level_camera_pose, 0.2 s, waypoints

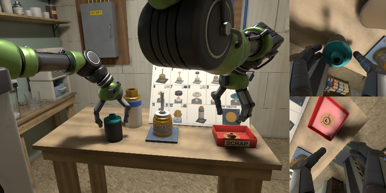R 264 246 583, 0 100 0, 51 0 -86, 59, tips 0 -39 145, 12 38 146, -12 38 146. L -134 299 691, 0 100 -1, 97 0 23, 80, tips 0 49 145, 12 -48 147, -12 -48 147. Base. Camera 1177, -1 29 96, 100 4 0
R566561396500600500551500414059t500500500i500500500m500500500 L466575423500600499597500523080t500500500i500500500m500500500 B500500500

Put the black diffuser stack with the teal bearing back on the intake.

R566561396500600500551500414060m500501500 L466585423500600500597500523080
